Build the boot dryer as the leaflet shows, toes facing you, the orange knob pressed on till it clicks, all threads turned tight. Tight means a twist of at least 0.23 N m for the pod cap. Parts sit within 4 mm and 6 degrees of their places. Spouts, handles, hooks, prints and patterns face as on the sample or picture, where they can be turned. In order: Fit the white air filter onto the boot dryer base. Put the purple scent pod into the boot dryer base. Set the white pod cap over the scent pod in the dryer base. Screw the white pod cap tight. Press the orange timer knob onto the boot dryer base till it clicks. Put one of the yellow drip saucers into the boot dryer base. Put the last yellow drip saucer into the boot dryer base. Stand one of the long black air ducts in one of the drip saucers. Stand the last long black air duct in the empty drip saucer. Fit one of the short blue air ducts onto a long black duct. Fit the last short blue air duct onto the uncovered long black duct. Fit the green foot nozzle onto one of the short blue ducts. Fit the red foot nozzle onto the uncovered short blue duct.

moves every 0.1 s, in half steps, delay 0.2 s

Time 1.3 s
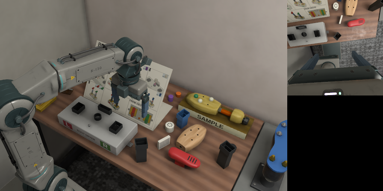C543 R490686431500600500582500443110e423626373

hold
R507510504500504500500
R517528511500508500500
R529550519500510500500
R537566524500512500500
R542576529500512500500
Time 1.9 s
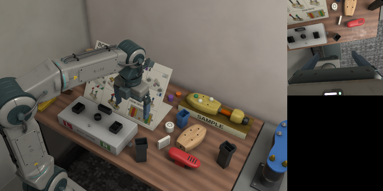C543 R494692433500600500579500439110e425626378

R546580533500512500500
R548582531500512500500
R548582531500512500460
R548580531501512499460
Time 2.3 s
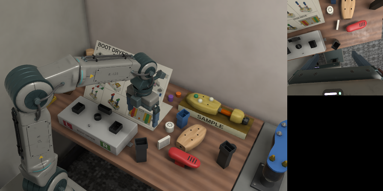C543 R502707439500600500574500433110e431626388

R548580531501512499460
R548582531501512499465
R548582531500512500500
R546578530500512500500
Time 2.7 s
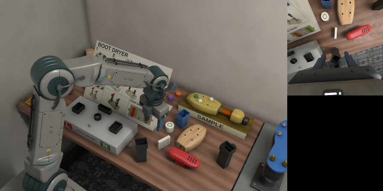C543 R514727447500600500567500425036e444632408

R542572529501512499500
R533558523501510499500
R526542516500510500500
R514526508500508500500
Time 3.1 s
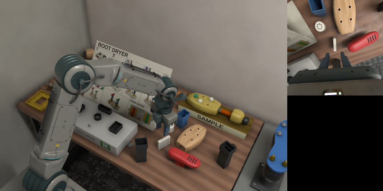C543 R522741452500600500560500420036e452638418

R506510503
R500500500501502499500
hold
hold
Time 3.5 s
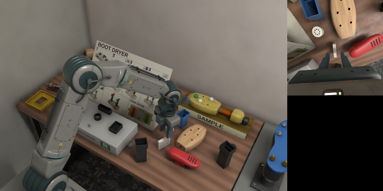C543 R525746454500600500557500418036e456642423

R499508501
R499522501
R499534501
R499540501
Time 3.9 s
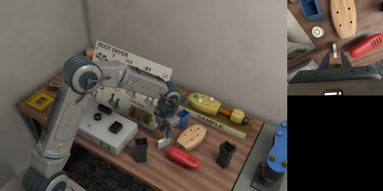C543 R525748454500600500556500417036e456643423

R499544499
R499546499
R500536500
R501520501500500500474
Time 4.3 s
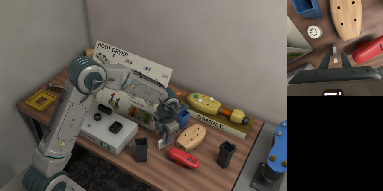C543 R524757454500600500556500417036e460646426

R500510500
hold
R500502500
R500502500500500500497
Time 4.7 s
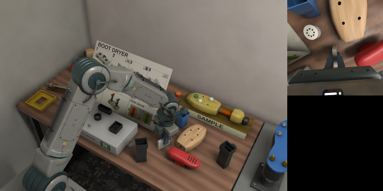C543 R524760454500600500556500417012e461647427

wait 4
R499478499500506500500
R496450502500512500500
R481426512499522499500
R461418524499532499500e440468487
R439428536500536500500e433468489
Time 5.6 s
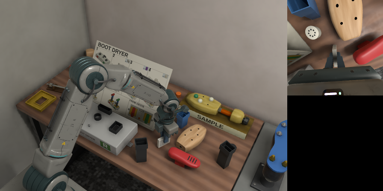C543 R524753454500600500551500414011e456644425

R421444543500536500500
R412462549500536500500
R407472552500538500500
R405478553499538501500
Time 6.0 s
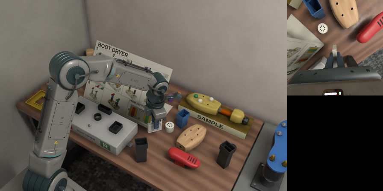C543 R509739463501600500527500404011e442637422

R405482553499536501500
R405482553500536500500
R405482553500538500500
R405482553501538501500
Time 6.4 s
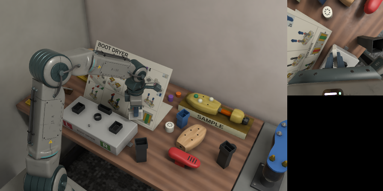C543 R489734474500600499499499400011e431635420

R408482553501538501500
R411488550500538500500
R419500545500538500500
R444516533500536500500
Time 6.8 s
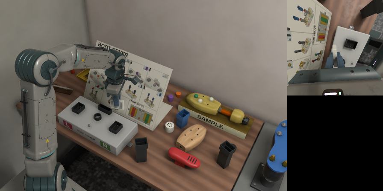C543 R470731484500600500474500403011e425634420

R471526516500534500500
R490522507501522501500
hold
hold
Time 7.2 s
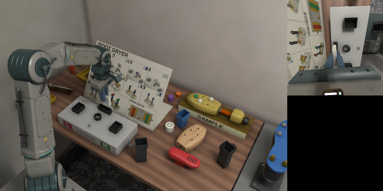C543 R457734492500600500447500415011e419636424

hold
R500506497
R500510494
R498514496
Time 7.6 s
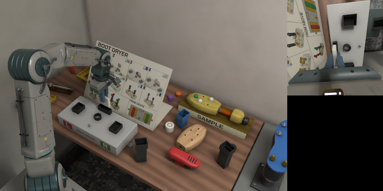C543 R457734492500600500446500416011e419636424

R499518499e492506509
R500516500
R500514500
R501512499
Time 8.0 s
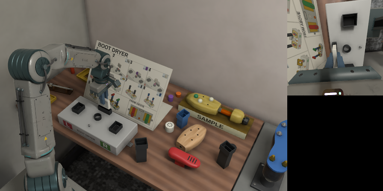C543 R457738491500600500446500416011e418637425

R501514499
R500516500
R501520499
R501524499
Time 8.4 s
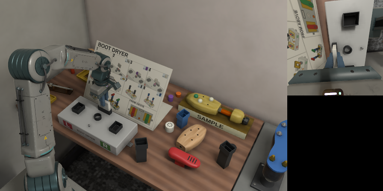C543 R457740491500600500447500415011e418637426

R501526499
R501520499
R500514497
R500510497
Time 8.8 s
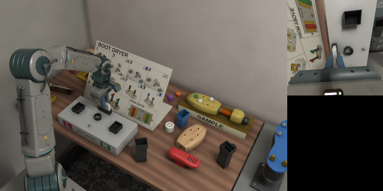C543 R457744491500600501447500416011e418638428

hold
hold
R501504499499500499515
R501502499
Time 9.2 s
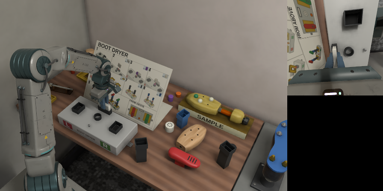C543 R457745491500600501447501415011e418639428

hold
R500498500
hold
hold
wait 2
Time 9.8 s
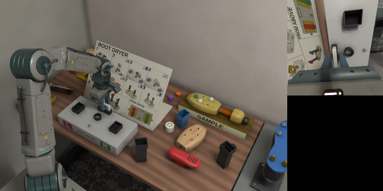C543 R457745491501600500446500416026e418639428

R500498500
R500488500e501488499
R500476500e500474500
R501464499e500462500
R500456500e499458499
R500446500e500454494
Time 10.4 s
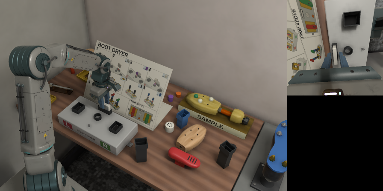C543 R457741491501600500446500416026e418636428

R500448500e500454494
R500456500e501458499
R500464500e500460503
R500460500e500458500
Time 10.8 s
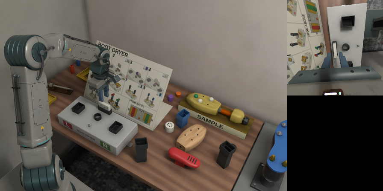C543 R457729491501600500447500415026e418624427

R499460499e500458500
R500460500e500458500
R500460500e499460501
R500460500e499460501
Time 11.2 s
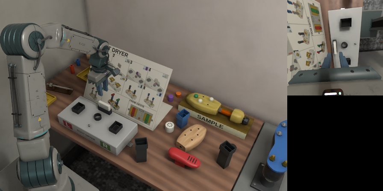C543 R457720491501600500447500415026e418615427

R501458499e500458500
R501456499e501458499
R500460500e500460500
R500462500e499460501
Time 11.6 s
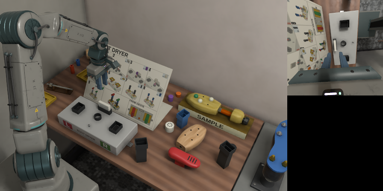C543 R457712491501600500447500416026e418608427

R500464500e500460503
R500472500e500462506
R500484500e500478506
Re499492501
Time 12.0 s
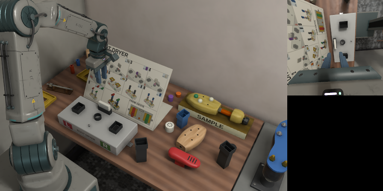C543 R457704491501600500447500416026e418599428

hold
hold
B502500497
B508500487
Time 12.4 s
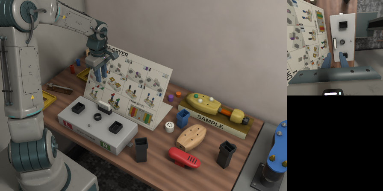C543 R457703491501600500447500416026e418597428

B518500471
R504502501 B528499454
R507502501 B535498441
B540497433
